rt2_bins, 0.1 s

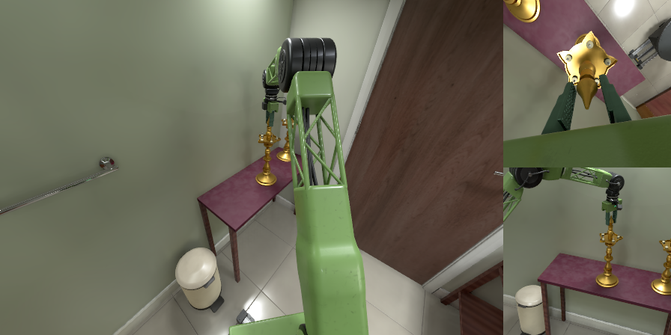R 984 -67 1110, 0 0 -100, -99 -14 0, 41. Base. Head -9 35. Camera 27 182 1504, 81 -12 -58, -15 -99 0

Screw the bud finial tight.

0 128 128 134 128 128 129 155 128 128 128 128 128
